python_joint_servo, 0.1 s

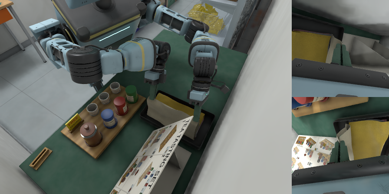R joints 135 3 -106 99 88 -100 76, 471 -35 121, 28 -44 -86, -22 84 -50, 2. L joints 109 19 -72 75 73 -67 -108, 674 21 124, 37 -41 -83, 22 -83 51, 2. Torso joints 370. Base. Camera 833 -351 729, -49 38 -78, 65 76 -4
right.servo_j([2.365, 0.052, -1.855, 1.734, 1.540, -1.744, 1.324])
right.gripper.move(0.002)
left.servo_j([1.898, 0.325, -1.263, 1.303, 1.270, -1.170, -1.880])
left.gripper.move(0.002)
torso.move(0.370)
base.move(0.000, 0.000, 0.000)

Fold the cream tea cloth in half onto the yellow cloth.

right.servo_j([2.365, 0.025, -1.871, 1.715, 1.552, -1.720, 1.332])
right.gripper.move(0.000)
left.servo_j([1.885, 0.349, -1.266, 1.326, 1.266, -1.165, -1.883])
left.gripper.move(0.000)
